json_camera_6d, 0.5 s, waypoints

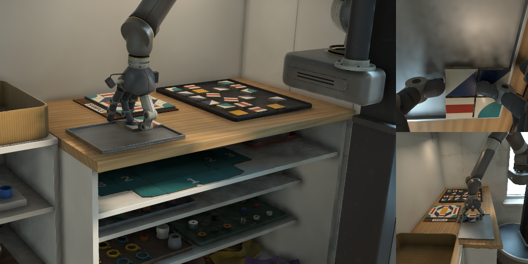R -179 -21 1640, -8 93 36, -60 -34 73, 44, tips 0 -36 158, 30 95 176, 0 32 161, -30 95 176. Base. Camera 498, 4 -95 -30
{"arm": {"position": [-0.179, -0.021, 1.640], "rotation": [-0.797, 0.156, -0.583, -0.597, -0.339, 0.727], "gripper": 0.044, "thumb": [0.000, -0.036, 0.158], "index": [0.030, 0.095, 0.176], "middle": [0.000, 0.032, 0.161], "ring": [-0.030, 0.095, 0.176]}, "base": [0.000, 0.000, 0.000]}

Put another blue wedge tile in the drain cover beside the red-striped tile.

{"arm": {"position": [-0.179, -0.022, 1.640], "rotation": [-0.798, 0.156, -0.583, -0.597, -0.339, 0.727], "gripper": 0.052, "thumb": [0.000, -0.038, 0.159], "index": [0.030, 0.105, 0.171], "middle": [0.000, 0.036, 0.161], "ring": [-0.030, 0.105, 0.171]}, "base": [0.000, 0.000, 0.000]}
